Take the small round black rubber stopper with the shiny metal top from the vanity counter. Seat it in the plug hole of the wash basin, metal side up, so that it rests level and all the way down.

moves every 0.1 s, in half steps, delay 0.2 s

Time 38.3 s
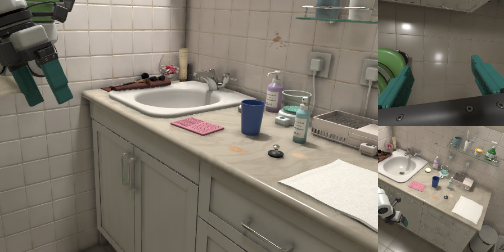C519 R433544408534594505576476440094e340528429

hold
R509504505
R524508511
R546516522
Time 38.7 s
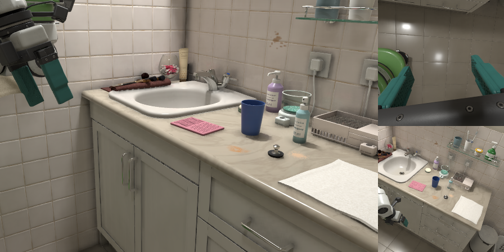C519 R433544408534594505576476440094e340528429

R567524530503502501500
R584528538504502500500e560500477
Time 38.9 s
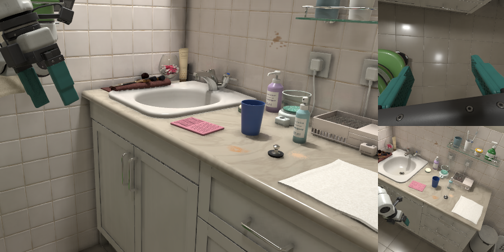C519 R436546410534594506576476440094e341528428

R591530542505504502500e570494477
R595528545505504502500e578494478
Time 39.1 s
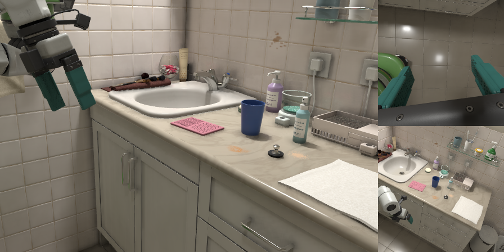C519 R444549413533594507576478439094e346529426

R596526546507504501468e583498480
R595524545507504501500e584498484
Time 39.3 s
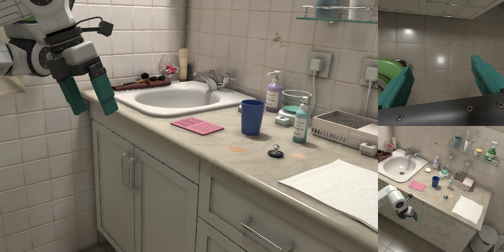C519 R454552418532594508575480437094e353528423

R597522544507504501500e590496488
R597520546507504501500e590498492
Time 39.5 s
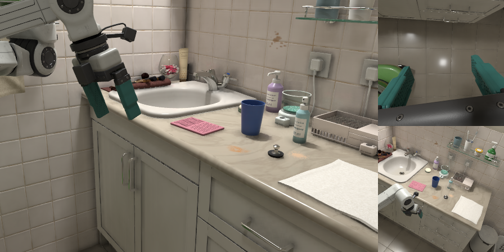C519 R462554421532594509575481436094e362528421

R596518546507506501500e594500497
R596516546507506501500e592500502
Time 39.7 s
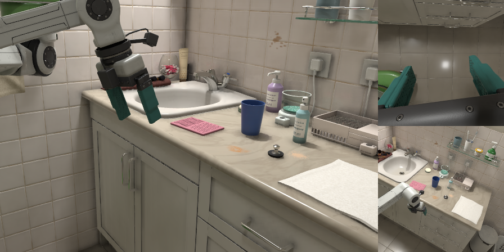C519 R474557427531594512574484434083e372527420

R597514546507504501500e595500508
R597514546507504501500e594504512
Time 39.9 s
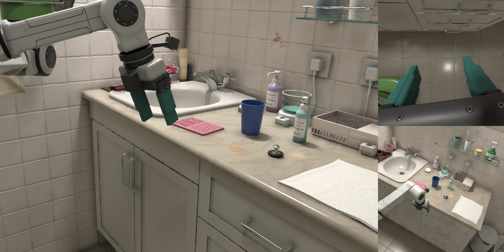C519 R482558431530594514573486433070e382527419

R597514546507504501500e595502519
R597514546506504500500e590502523
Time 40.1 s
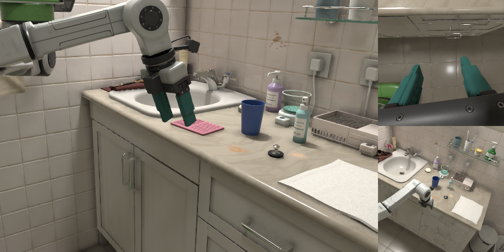C519 R495560437530594516572489431062e392527420

R597512546506504500500e595504529
R597512546509504501500e595504536
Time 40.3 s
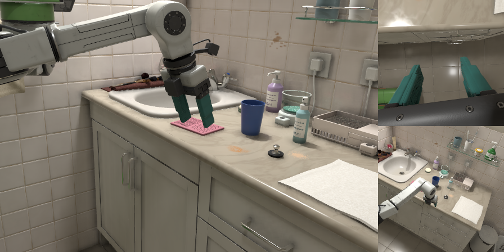C519 R505562442529594519571492430062e403527422

R596514548509504501500
R596514548506506500500
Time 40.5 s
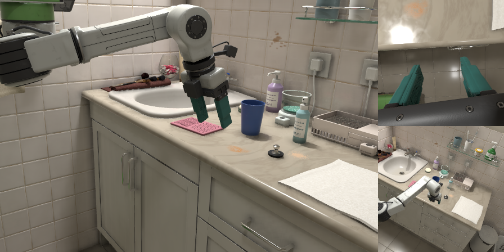C519 R516563446529593521570494428062e413527425

R596516546506506500500
R596520546504504500500e587506561
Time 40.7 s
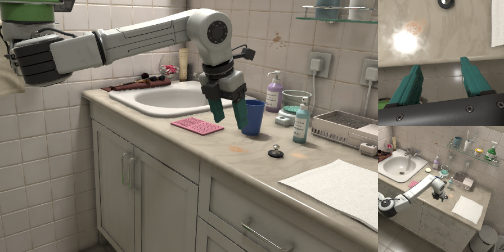C519 R526565452529593523568497427062e423528429

R593524545504502500500e585504568
R586534544e577510569
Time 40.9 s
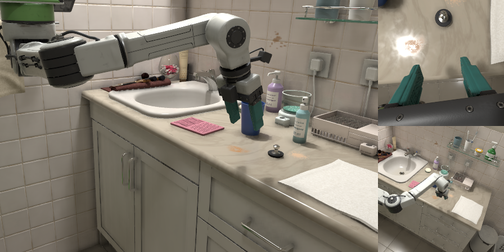C519 R536567456529592525567499426062e433529435

R575544540
R556546530
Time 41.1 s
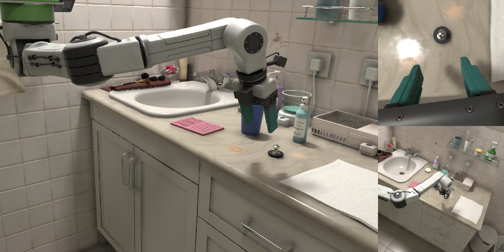C519 R546570461528592526567501425062e442530442

R534540518
R516524506
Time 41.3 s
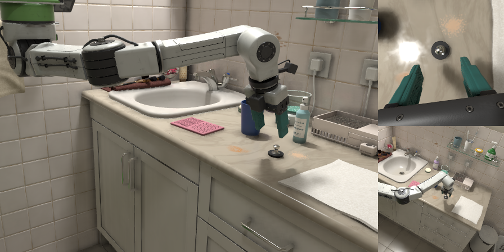C519 R554575466528592526567501425062e450532450

R506510504
hold
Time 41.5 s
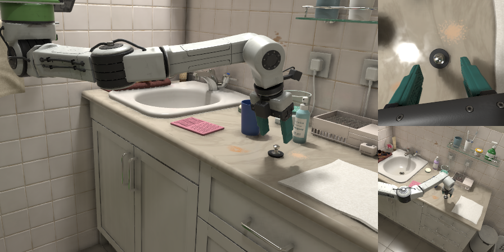C519 R556579467529592526567500425062e454534454

hold
hold
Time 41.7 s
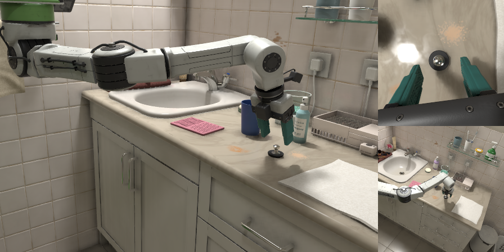C519 R557579467529592526567500425062e454535455

hold
hold
R499498498
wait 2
R498500501500500500469
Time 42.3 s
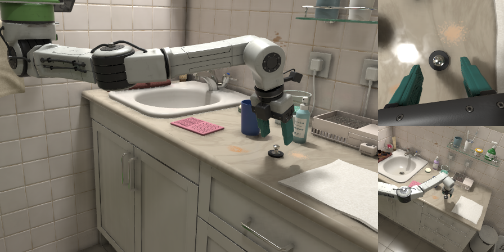C519 R557579467529592526567500425062e454535454

R500510506
R503520512
R507530517
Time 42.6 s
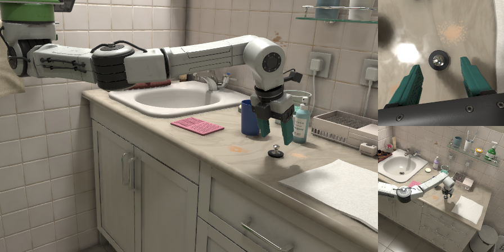C519 R557579467529592526567500425062e454535454

R509532516
R508530514
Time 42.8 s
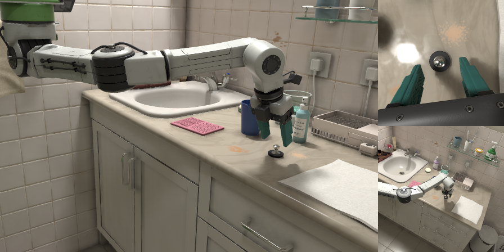C519 R557581468529592526567500425059e454536455

R506522508
R503510503
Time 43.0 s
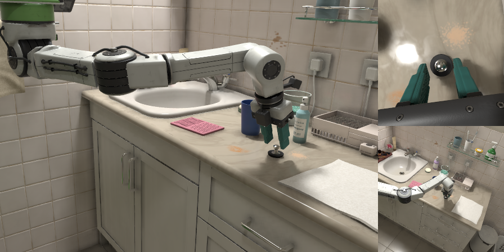C519 R558585470529592526567500425036e455538456

hold
hold
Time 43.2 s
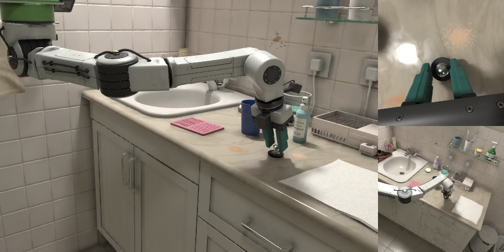C519 R559587471529592526567500425031e456539456

R500500500500500500469
hold
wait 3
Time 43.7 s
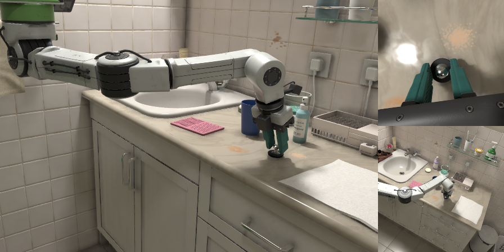C519 R559588471529592526567500425031e456540457

hold
hold
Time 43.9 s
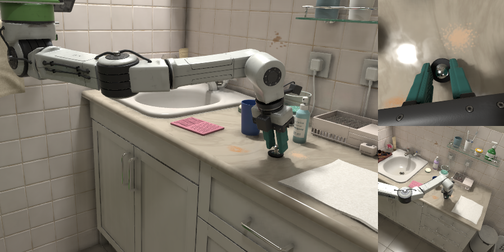C519 R559588471529592526567500425030e456540457

hold
hold
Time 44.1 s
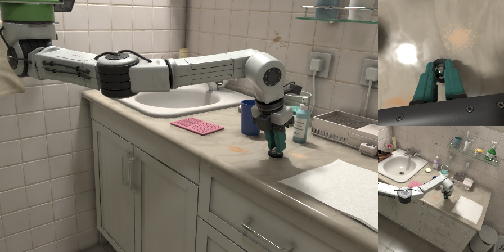C519 R559588471529592526567500425016e456540457

hold
R500486500
R500472500
R500458500e499472503
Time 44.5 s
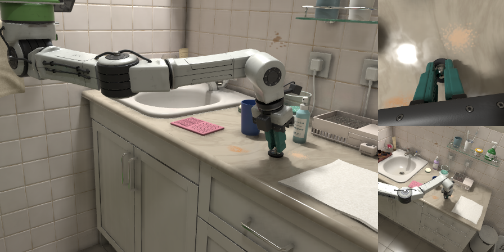C519 R559588471529592526567500425016e456540457

R500454500e502470504
R497458499e501476502
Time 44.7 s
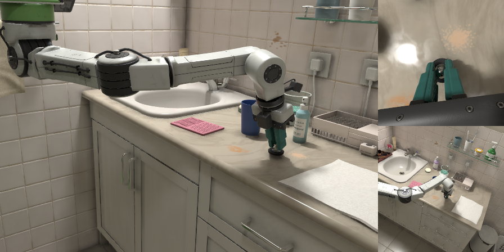C519 R559585471529592526567500425016e456538457

R500470500e499482503
R500486500
